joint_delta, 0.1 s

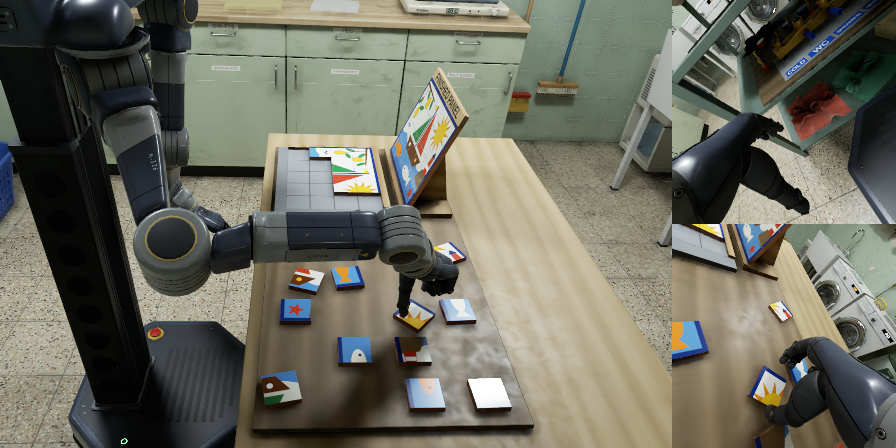R joints 59 65 -81 66 90 -60 -48, 570 -313 880, 0 0 -100, 70 71 0, 63, tips 15 8 124, 24 86 125, 6 86 125, -10 40 66, -21 39 59. L joints 72 -15 31 50 52 -61 -139, 104 289 506, 0 0 -100, -100 0 0, 96, tips 15 12 123, 21 -106 124, 4 -106 125, -13 -107 122, -28 -104 102. Torso joints 604. Base. Camera 363 -1002 1541, 7 81 -59, 100 -5 5

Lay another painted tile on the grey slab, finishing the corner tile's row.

R498492499493496505492501t500499500i500499500m500499500r500500500l500501499 B500500500
